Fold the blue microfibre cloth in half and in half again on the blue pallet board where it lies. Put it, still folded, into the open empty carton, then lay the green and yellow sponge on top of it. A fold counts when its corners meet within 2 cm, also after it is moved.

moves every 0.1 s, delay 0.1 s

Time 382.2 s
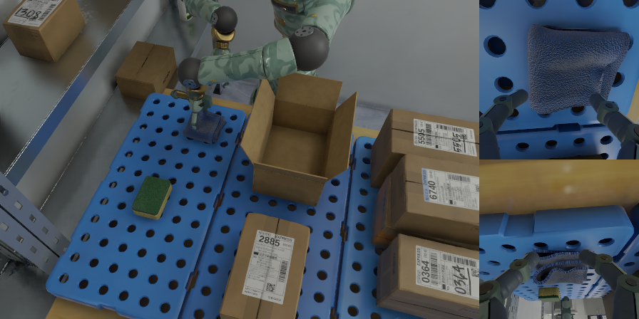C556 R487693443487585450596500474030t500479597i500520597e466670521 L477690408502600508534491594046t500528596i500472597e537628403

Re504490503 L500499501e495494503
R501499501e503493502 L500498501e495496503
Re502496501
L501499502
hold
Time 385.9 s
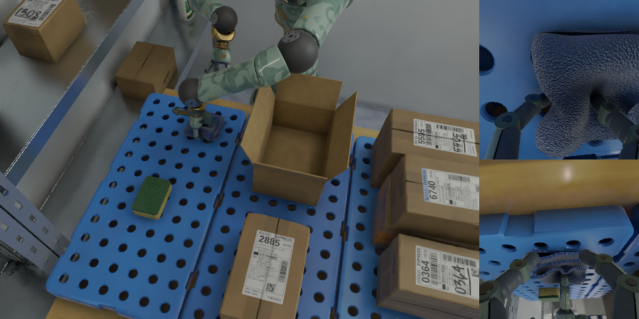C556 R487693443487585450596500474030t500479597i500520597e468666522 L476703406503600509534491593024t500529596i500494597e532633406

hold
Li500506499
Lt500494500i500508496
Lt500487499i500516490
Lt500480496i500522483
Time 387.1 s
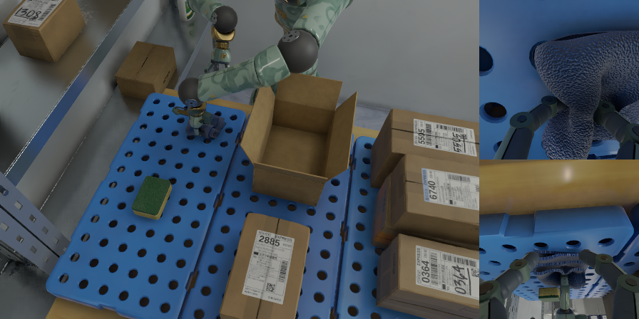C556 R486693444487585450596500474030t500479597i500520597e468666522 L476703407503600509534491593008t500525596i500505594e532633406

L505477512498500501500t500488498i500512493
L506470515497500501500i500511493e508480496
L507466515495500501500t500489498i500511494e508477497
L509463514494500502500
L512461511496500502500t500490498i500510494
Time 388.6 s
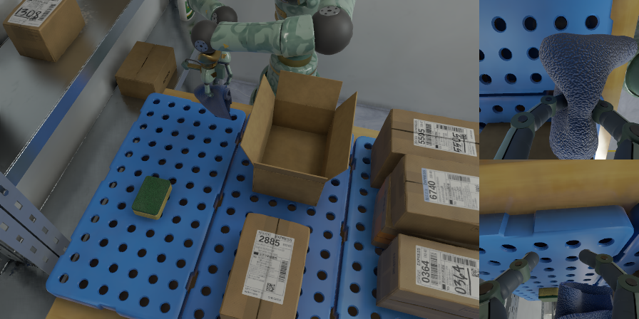C556 R487693443487585450596500474030t500479597i500520597e468666522 L484673414500600500535500594009t500524597i500504595e545616402

hold
L501499501
hold
hold
hold
L503479494500498499500t500491498i500509495
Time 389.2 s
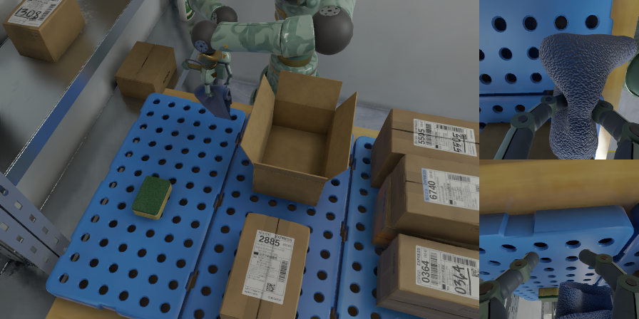C556 R487693443487585450596500474030t500479597i500520597e468666522 L484673414500600500535500594009t500524597i500504595e546616402

L505459486500497498500t500492499i500508496e506483502
L506452483499497498500t500493499i500507497
L506452483499498498500i500506497
L506452483500498498500t500493499
L507453483499497498500
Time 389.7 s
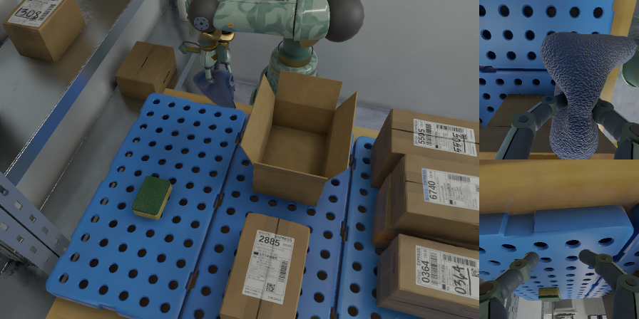C556 R487693443487585450596500474030t500479597i500520597e468666522 L487649404504600499530500595010t500525597i500504596e549608403

L514457483499497498500t500494499i500505497
L523462483
L535474483500499499500e525495499
L544486486e534502497
L548494488e539509497
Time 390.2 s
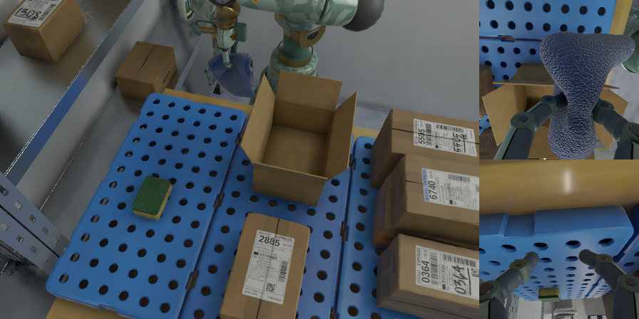C556 R487693443487585450596500474030t500479597i500520597e468667522 L499633395506600499527500596010t500525597i500504596e556604403

L548499489
L548500489
L547500489
L541504492
L533508495e525515505
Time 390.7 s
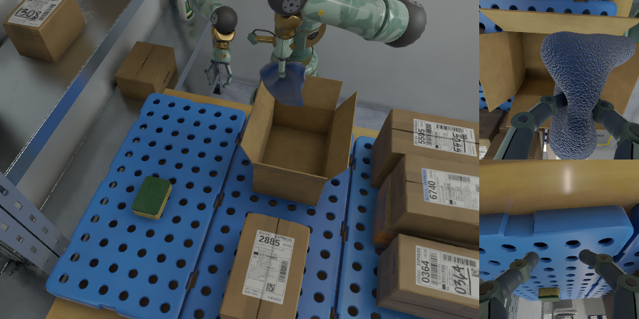C556 R487693443487585450596500474030t500479597i500520597e468667522 L525632387506600498527500596010t500525597i500504596e578612402

L528512496e522513506
L521525499
L514539502
L508547505
L504549507
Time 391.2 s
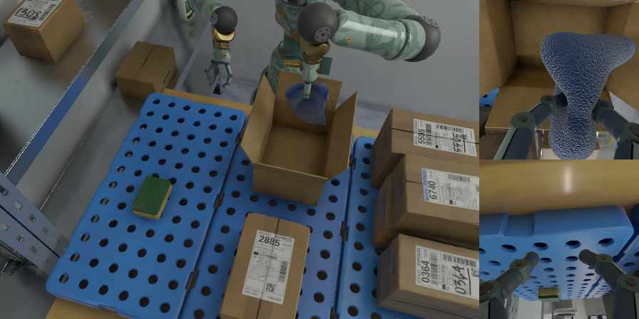C556 R487693443487586450596500474030t500479597i500520597e468666522 L537650386506600498527500596010t500525597i500504596e592626406

L501549507
L501549507
L501549506e505503502
L500548504e502497499
L499542498e495495497
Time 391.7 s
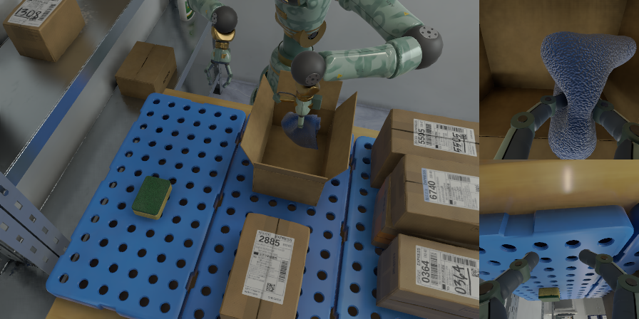C556 R487693443487585450596500474030t500479597i500520597e468666522 L538675388506600498527500596010t500525597i500504596e596631408

L498535490
L497530484
L497526482
L497522481499499500500
L497519481498500501500e483500494
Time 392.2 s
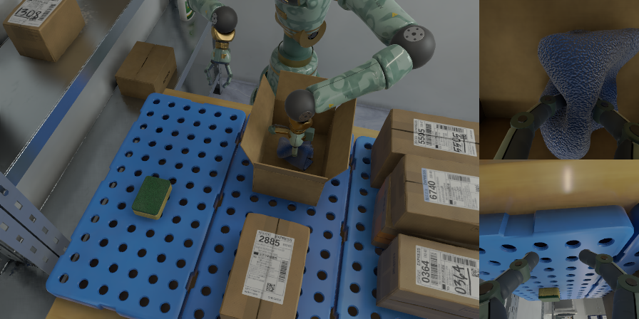C556 R487693443487585450596500474030t500479597i500520597e468666522 L536693381506600498527500596010t500525597i500504596e590628405

L497515482497500501500e484503495
L497512483497500501500e484503496
L498507490e488501496
Le494501498
hold
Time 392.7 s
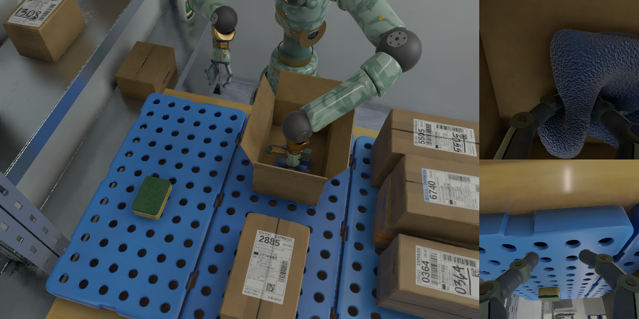C556 R487693444487585450596500474030t500479597i500520597e468666522 L534700373505600495527503596011t500525596i500504596e582629402

hold
Li500505497
L500501500i500500499
Lt500492500i500489501
Lt500491500i500482501
Li500482500
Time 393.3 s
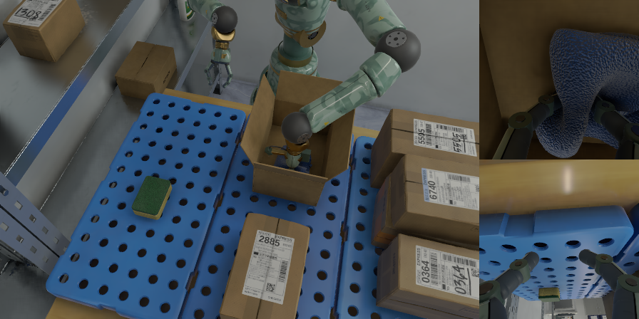C556 R487693443487585450596500474030t500479597i500520597e468666522 L534700372505600495527503596013t500525596i500501596e582629402

Lt500493500i500485500
Lt500494500i500493500
Lt500495500
Lt500501500i500496500
L500500500i500497500
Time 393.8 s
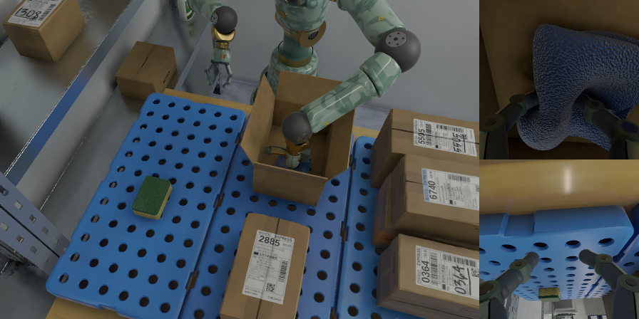C556 R487693443487585450596500474030t500479597i500520597e468666522 L534700372505600495527503596022t500516596i500483597e582629402

Lt500504500i500496500
L500500500t500507501i500496500
L500500499t500507501
L500500499t500507501
L500499500t500507501
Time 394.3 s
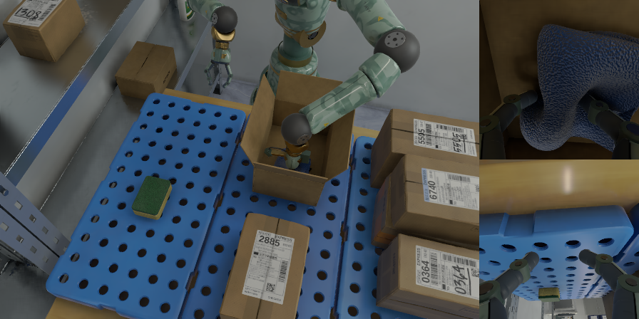C556 R487693443487585450596500474030t500479597i500520597e468666522 L534700371505600495527503596032t500521596i500478597e581629402

L500494500
L500486501
L501476504501500499500t500504501
L502467506503500499500t500501500
L503462512t500497500
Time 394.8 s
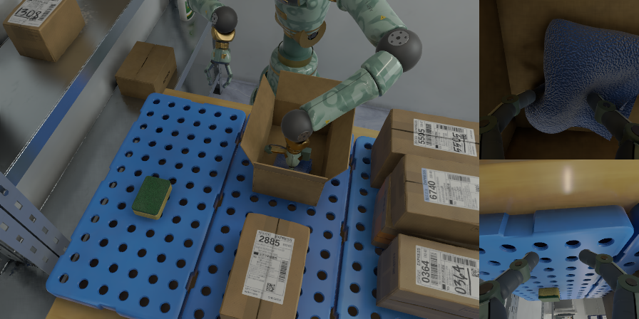C556 R487693443487585450596500474030t500479597i500520597e468667522 L533695371505600496527503596039t500527597i500477597e583628402

L505460518501500500500
L506459522
L506462523
L504475515
hold
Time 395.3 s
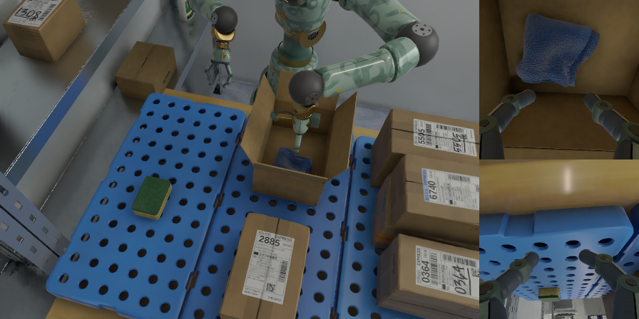C556 R487693443487585450596500474030t500479597i500520597e468666522 L536674380505600498527500596036t500524597i500477597e592628406

L500498502
hold
L500497502
L500483501497506499500
L500465501494513498500
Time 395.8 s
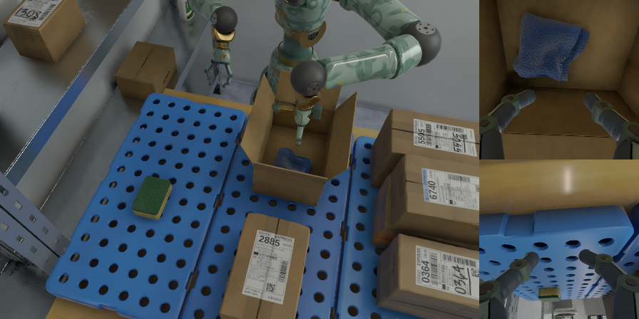C556 R487693443487585450596500474030t500479597i500520597e468666522 L536671381506600498527500596036t500524597i500477597e593628406

L500458503493516497500
L498458503493516497500t500504500i500495500
L493464504493516497500t500516500i500483500
L487471505493516497500t500524500i500475500
L482480506493516497500t500520499
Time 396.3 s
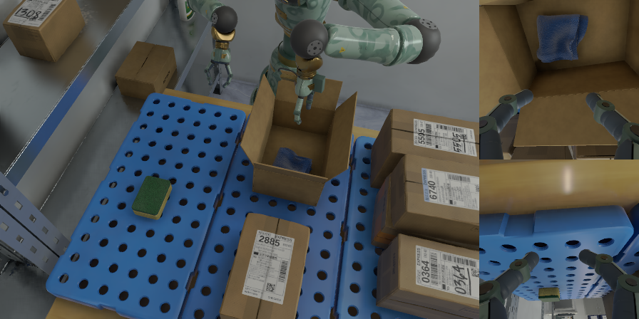C556 R487693443487585450596500474030t500479597i500520597e468666522 L535651381508598484553510585045t500529597i500473597e591625405

L479487508493516498500
L475492509493516498500
L472496509493516497500e479487495
L470499510493516497500e478486495
L470499510493516498500e477491495
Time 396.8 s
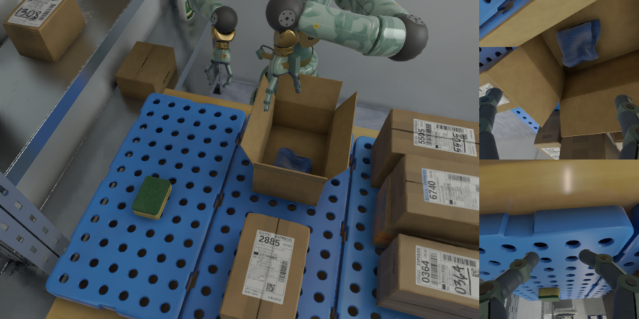C556 R487693443487585450596500474030t500479597i500520597e468667522 L522645385505595469576516563083t500548596i500452597e581620402

L470500510493516498500e475492496
L470501508493516497500e474491497
L471503506493517497500e475493498
L471507504493517498500e477498498
L467514498493516498500e474501498
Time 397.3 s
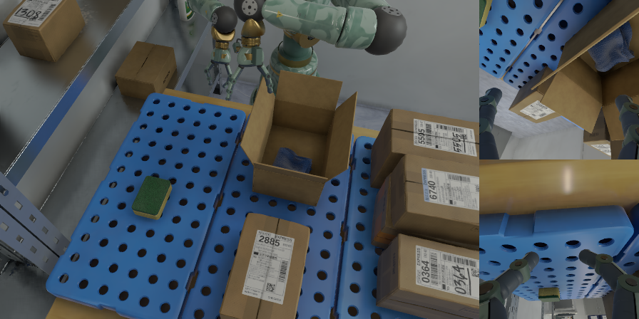C556 R487693443487585450596500474030t500479597i500520597e468667522 L505646389498590456592518534083t500549596i500452597e569615400

L463522493494515498500e469503499
L462527489494514497500e469506500
L464530486493514498500e470509501
L466531484494514498500e472510502
L467531484494514498500e470511504
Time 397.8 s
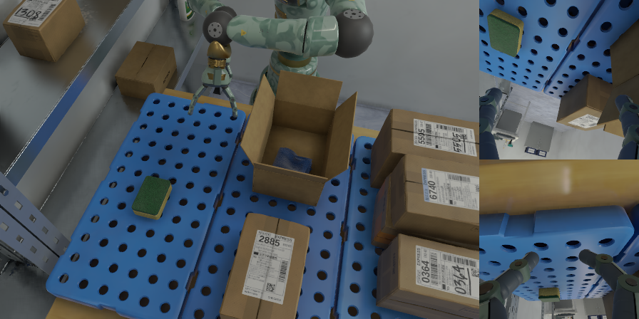C556 R486693443487585450596500474030t500479597i500520597e468666522 L483660383487584447599516501083t500549596i500452597e550618400

L466531485494514498500e469513506
L466531485494514498500e468515508
L466531484493514498500
L467531484493514498500
L467531484494514498500
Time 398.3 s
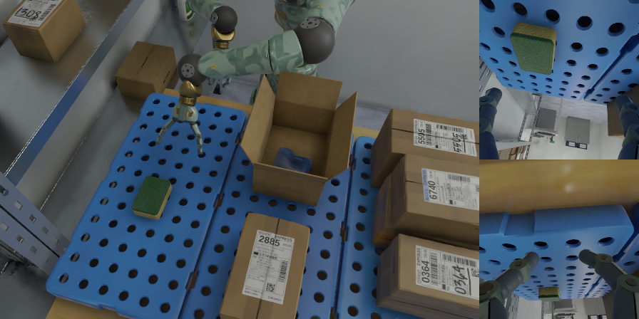C556 R487693443487585450596500474030t500479597i500520597e468666522 L466676375477579443596511476083t500549596i500452597e537625404

L468529485494514498500
L480518491496509499500
L494505498
L501499501
L501498501500500500500
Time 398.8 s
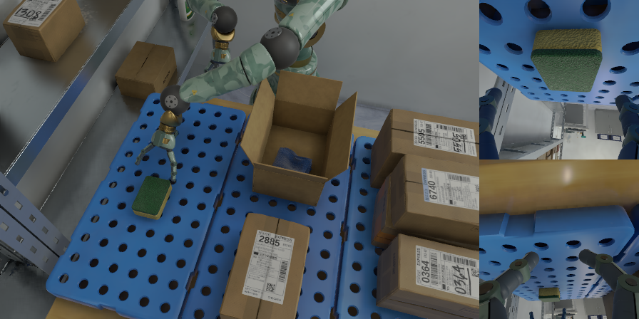C556 R487693443487585450596500474030t500479597i500520597e468667522 L452689369468575442590506458083t500549596i500452597e524635411

hold
hold
L502499502
hold
L502497502
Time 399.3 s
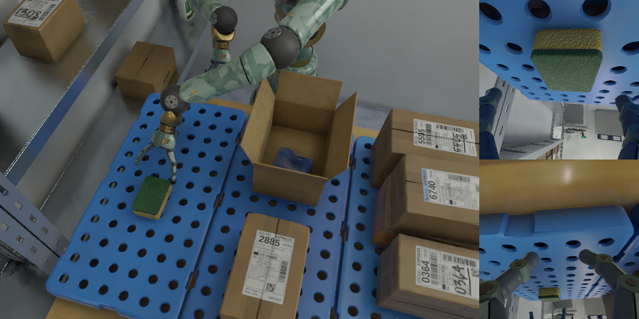C556 R487693443487585450596500474030t500479597i500520597e468667522 L452689369468575442590506458083t500549596i500452597e524635412

R501498501e498503498 Le498501500
Re497506496 Le499504498
R500499501e496508496 L501499501e500507497
R500499501500500500500e497507496 L501499501e500507498
Re498505497 Le499505499
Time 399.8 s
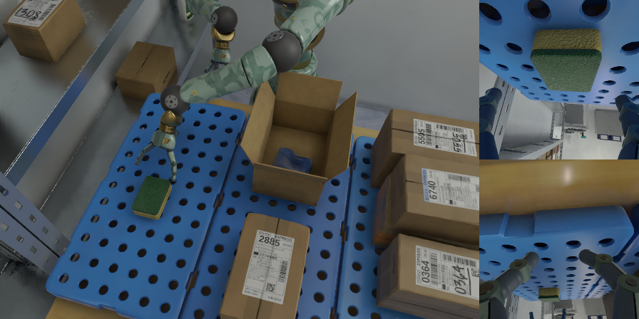C556 R486693443487586450596500474030t500479597i500520597e467669521 L452689369468575442590506458083t500549596i500452597e525636410

L501498502
hold
hold
hold
hold
Le494495503
